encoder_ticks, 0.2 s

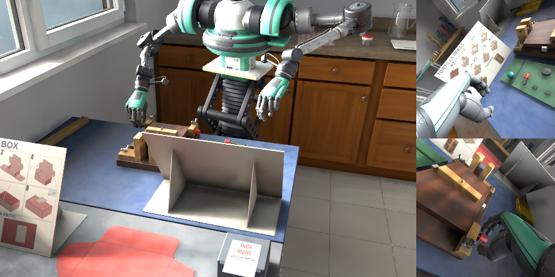R joints 4 57 -26 119 31 -54 30, 426 -234 810, 0 0 -100, 97 25 0, 30, tips 15 25 124, 24 69 125, 6 69 125, -10 40 63, -22 40 57. L joints 41 104 -51 132 69 -39 33, 398 328 968, 1 0 -100, -98 21 -1, 30, tips 15 -24 124, 24 -69 125, 6 -69 126, -10 -40 66, -22 -39 59. Torso joints 292. Base. Camera 1609 800 1542, -76 -45 -46, -51 86 0
2094,2691,1755,3404,2399,1437,2389,30,15,25,124,24,69,125,6,69,125,-10,40,63,-22,40,57,2510,3227,1469,3554,2829,1607,2420,30,15,-24,124,24,-69,125,6,-69,126,-10,-40,66,-22,-39,59,292,0,0,2048

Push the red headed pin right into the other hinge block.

2099,2707,1763,3382,2432,1458,2367,30,15,24,124,23,69,125,6,69,125,-10,40,65,-22,40,58,2510,3227,1470,3554,2829,1607,2420,30,15,-24,124,24,-69,125,6,-69,126,-10,-40,66,-21,-39,59,292,0,0,2048
